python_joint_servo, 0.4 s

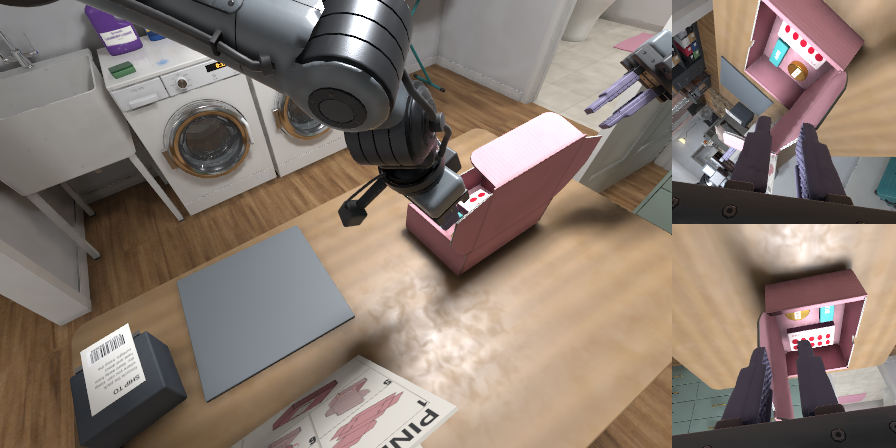R joints 57 47 -85 93 -54 0 35, 446 -157 1067, -3 47 -88, -100 -5 0, 25. L joints 60 52 -92 81 -47 35 56, 439 198 1086, -16 -76 -63, 85 22 -48, 25. Torso joints 787. Base. Camera 658 -411 1418, -60 26 -76, 49 87 -9
right.servo_j([1.003, 0.823, -1.480, 1.625, -0.948, 0.009, 0.614])
right.gripper.move(0.025)
left.servo_j([1.047, 0.905, -1.613, 1.418, -0.820, 0.619, 0.976])
left.gripper.move(0.025)
torso.move(0.787)
base.move(0.000, 0.000, 0.000)

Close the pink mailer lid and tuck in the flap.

right.servo_j([1.017, 0.786, -1.464, 1.512, -0.946, 0.112, 0.560])
left.servo_j([1.127, 0.942, -1.681, 1.589, -0.782, 0.262, 0.729])
